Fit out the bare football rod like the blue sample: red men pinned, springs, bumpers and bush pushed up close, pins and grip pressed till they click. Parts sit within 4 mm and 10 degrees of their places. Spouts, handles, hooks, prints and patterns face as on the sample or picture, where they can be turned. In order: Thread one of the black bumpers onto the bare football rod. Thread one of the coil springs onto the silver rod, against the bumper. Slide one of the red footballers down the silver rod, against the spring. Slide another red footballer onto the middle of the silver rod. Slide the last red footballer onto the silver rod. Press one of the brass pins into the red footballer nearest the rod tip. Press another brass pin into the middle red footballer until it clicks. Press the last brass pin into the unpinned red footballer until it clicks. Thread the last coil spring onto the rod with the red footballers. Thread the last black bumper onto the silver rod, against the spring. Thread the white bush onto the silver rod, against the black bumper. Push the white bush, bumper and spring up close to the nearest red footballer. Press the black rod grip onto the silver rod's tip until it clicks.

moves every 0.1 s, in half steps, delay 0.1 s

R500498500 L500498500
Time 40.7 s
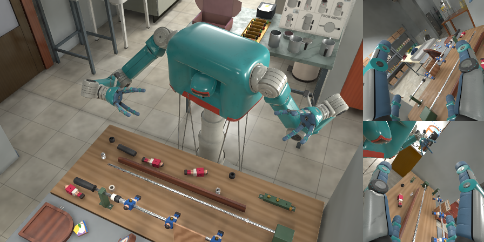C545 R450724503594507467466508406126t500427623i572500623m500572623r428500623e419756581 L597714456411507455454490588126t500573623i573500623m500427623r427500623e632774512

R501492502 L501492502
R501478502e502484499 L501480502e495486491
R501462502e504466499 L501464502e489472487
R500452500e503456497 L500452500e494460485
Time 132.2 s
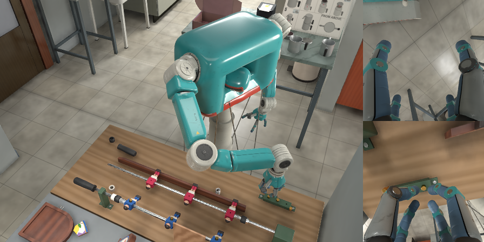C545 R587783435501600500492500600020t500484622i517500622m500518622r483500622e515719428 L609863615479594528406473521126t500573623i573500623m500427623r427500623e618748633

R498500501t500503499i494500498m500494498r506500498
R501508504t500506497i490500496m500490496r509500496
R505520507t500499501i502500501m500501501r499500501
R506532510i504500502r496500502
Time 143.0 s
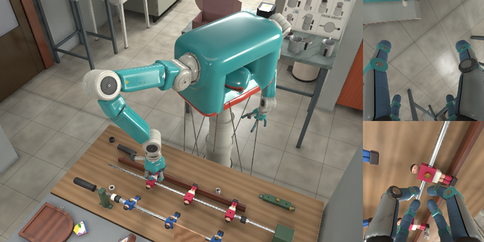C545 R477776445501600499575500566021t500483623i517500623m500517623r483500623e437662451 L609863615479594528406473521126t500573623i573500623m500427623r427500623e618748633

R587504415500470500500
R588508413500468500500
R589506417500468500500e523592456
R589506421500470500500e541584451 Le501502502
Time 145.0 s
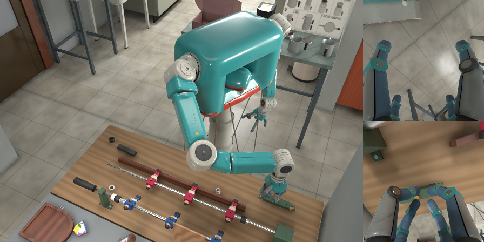C545 R591783430501600500495500600021t500482623i517500623m500517623r483500623e519720429 L609863615479594528406473521126t500573623i573500623m500427623r427500623e618748633

R529498508
R510498503500498500500
hold
hold
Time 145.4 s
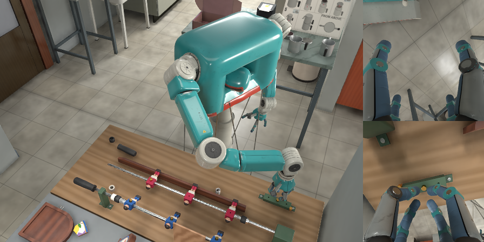C545 R595783431501600500492500600021t500482623i517500623m500517623r483500623e523719430 L609863615479594528406473521126t500573623i573500623m500427623r427500623e618748633

hold
hold
hold
R499498503
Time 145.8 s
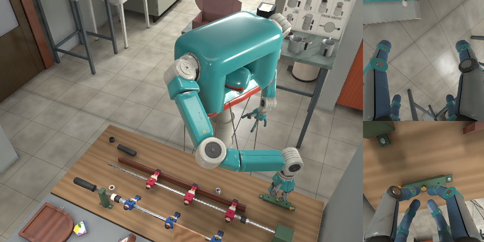C545 R595783431501600500492500600021t500482623i517500623m500517623r483500623e523719430 L609863615479594528406473521126t500573623i573500623m500427623r427500623e618748633

hold
R498498501
hold
hold
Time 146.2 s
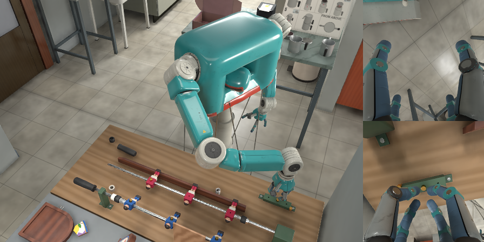C545 R595783431501600500492500600021t500482623i517500623m500517623r483500623e523720430 L609863615479594528406473521126t500573623i573500623m500427623r427500623e618748633

R501508504
R505520507
R509534511
R510542513
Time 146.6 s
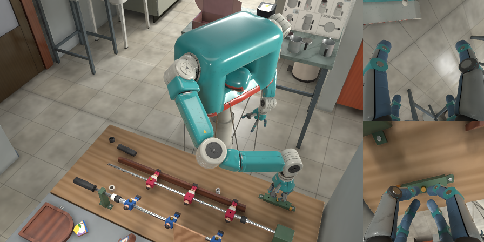C545 R597789432501600500492500600021t500482623i517500623m500517623r483500623e525722432 L609863615479594528406473521126t500573623i573500623m500427623r427500623e618748633

R506540509
R501530504
R500520500
R500512500
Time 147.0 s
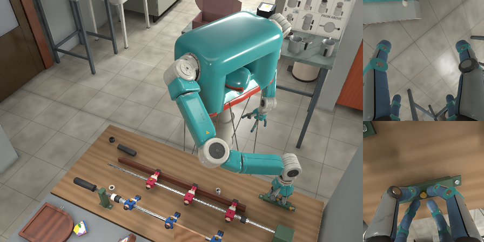C545 R597795433501600500492500600021t500482623i517500623m500517623r483500623e526725435 L609863615479594528406473521126t500573623i573500623m500427623r427500623e618748633

hold
hold
hold
Rt500504500i495500500m500496500r505500500
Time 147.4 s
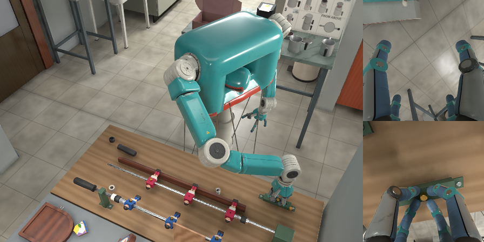C545 R597796433501600500492500600021t500483623i517500623m500517623r483500623e526725435 L609863615479594528406473521126t500573623i573500623m500427623r427500623e618748633

hold
Rt500504500m500495500r505500500
Rt500504500i495500500m500495500r505500500
Rt500504500i495500500m500495500r505500500
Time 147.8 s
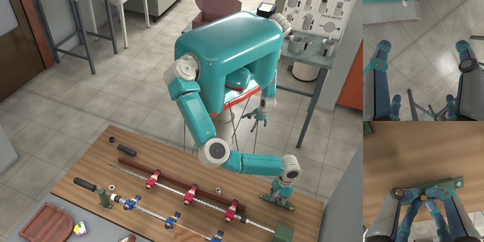C545 R597796433501600500492500600011t500488623i512500623m500512623r488500624e526725435 L609863615479594528406473521126t500573623i573500623m500427623r427500623e618748633

Rt500504500i495500500m500495500r505500500
Ri500500499m500500499r501500499
Rt500504497i492500495m500492495r509500495
Rt500509494i484500490m500485491r516500490
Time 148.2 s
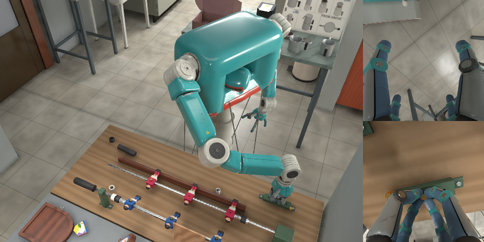C545 R597796433501600500492500600008t500489623i511500623m500511623r489500624e526725435 L609863615479594528406473521126t500573623i573500623m500427623r427500623e618748633

Rt500512492i479500487m500480488r521500487
Ri480500488
hold
hold
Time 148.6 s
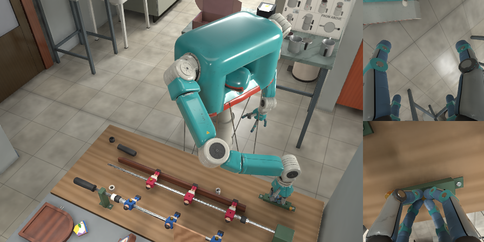C545 R597796433501600500492500600006t500490622i510500623m500510622r490500623e526725435 L609863615479594528406473521126t500573623i573500623m500427623r427500623e618748633

R498482501
R492464501500496500500
R465450499500482500500
R433446499500464500500
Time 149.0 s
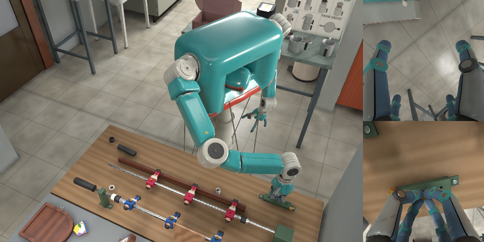C545 R592788433501600499482501598006t500490622i510500623m500510622r490500623e522722432 L609863615479594528406473521126t500573623i573500623m500427623r427500623e618748633

R405450500500448500500
R390458501500440500500
R382468500503436501500
R380476501503434501500
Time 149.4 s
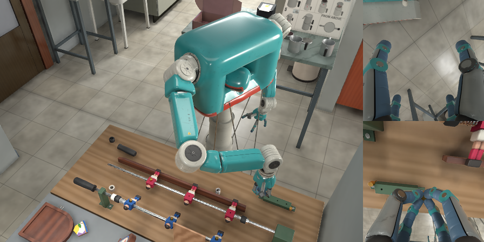C545 R568780432501600499440501580006t500490622i510500623m500510622r490500623e500715423 L609863615479594528406473521126t500573623i573500623m500427623r427500623e618748633

R382482500500434500500
R380484501500434500500
R379484499501432502500
R379484499501432502500e396436516
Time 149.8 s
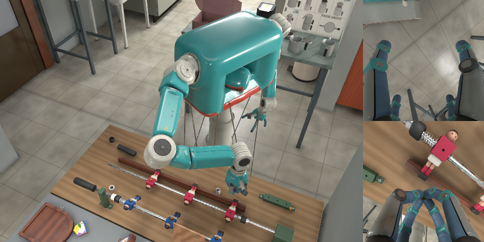C545 R545778432501600499412502547006t500490622i510500623m500510622r490500623e475705423 L609863615479594528406473521126t500573623i573500623m500427623r427500623e618748633

R381490499502434499500e400430525
R381496499502434499500
R383504500500436500500
R394512500500440500500
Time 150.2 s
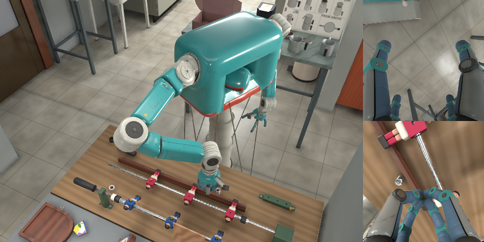C545 R518777432502600499400502499006t500490622i510500623m500510622r490500623e454690430 L609863615479594528406473521126t500573623i573500623m500427623r427500623e618748633

R420512500500454500500
R450508499500472500500
R478502498501486502500
hold
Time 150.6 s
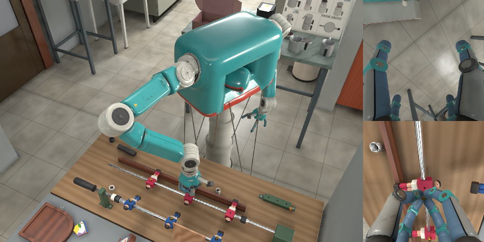C545 R506779432501600500403501474006t500490622i510500623m500510622r490500623e446684436 L609863615479594528406473521126t500573623i573500623m500427623r427500623e618748633

R500498500500500500500
hold
hold
R500502500502500499500
